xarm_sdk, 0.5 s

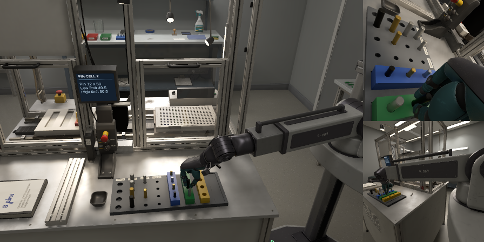R 695 -119 956, 3 -1 -100, 60 -80 3, 4, tips 15 38 122, 23 58 122, 6 55 122, -8 29 67, -17 31 60. Base. Camera 1042 682 1718, -32 -81 -49, -94 35 2
arm.set_servo_cartesian([694.7, -119.3, 955.9, 178.6, -1.1, 37.2])
arm.set_gripper_position(37)
arm.move_thumb(14.8, 37.5, 121.7)
arm.move_index(23.2, 58.3, 122.0)
arm.move_middle(5.8, 55.0, 122.5)
arm.move_ring(-7.9, 29.2, 67.1)
arm.move_little(-17.0, 30.6, 59.8)
base.move(0.0, 0.0, 0.0)

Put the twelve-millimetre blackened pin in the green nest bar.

arm.set_servo_cartesian([694.8, -119.3, 950.6, 178.5, -1.1, 37.2])
arm.set_gripper_position(0)
arm.move_thumb(17.2, 42.8, 120.4)
arm.move_index(22.5, 54.1, 121.1)
arm.move_middle(5.8, 54.3, 121.9)
arm.move_ring(-8.1, 29.2, 65.7)
arm.move_little(-16.0, 30.9, 61.1)
base.move(0.2, 0.2, 0.0)
